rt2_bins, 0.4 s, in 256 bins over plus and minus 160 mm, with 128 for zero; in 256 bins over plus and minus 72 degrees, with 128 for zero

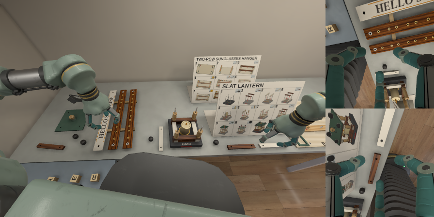R 416 -450 910, -1 1 -100, -100 8 1, 65, tips 0 -40 146, 35 20 146, -35 20 147. L 352 291 999, 0 0 -100, 87 49 -1, 61, tips 0 38 147, 33 -19 147, -33 -19 146. Base. Head 8 50. Camera 100 10 1430, 63 9 -77, 14 -99 0

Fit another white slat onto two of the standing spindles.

0 132 75 96 128 128 146 139 128 128 128 128 128 128 128 128 128 128 128 128 128 128 128 147 128 128 128 128 128 128 128 128 128 128 128 128 128 128
